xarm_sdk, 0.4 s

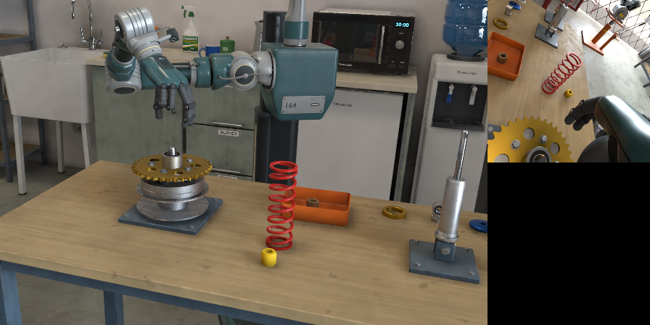R 425 -402 236, 1 0 -100, 77 63 0, 74, tips 15 2 124, 23 91 125, 6 92 126, -10 41 66, -21 39 59. Camera 1589 -503 539, -92 21 -33, 21 98 3
arm.set_servo_cartesian([425.4, -401.9, 236.1, 179.9, 0.4, 129.3])
arm.set_gripper_position(656)
arm.move_thumb(14.8, 2.2, 124.5)
arm.move_index(23.4, 91.0, 125.4)
arm.move_middle(6.0, 91.5, 125.8)
arm.move_ring(-9.8, 40.5, 66.0)
arm.move_little(-21.4, 39.2, 59.3)

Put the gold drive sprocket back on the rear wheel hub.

arm.set_servo_cartesian([425.2, -402.0, 243.2, 179.8, 0.3, 129.3])
arm.set_gripper_position(654)
arm.move_thumb(15.2, 3.1, 124.5)
arm.move_index(23.3, 90.5, 125.4)
arm.move_middle(5.9, 91.7, 125.8)
arm.move_ring(-9.8, 40.6, 65.5)
arm.move_little(-21.2, 39.3, 59.0)
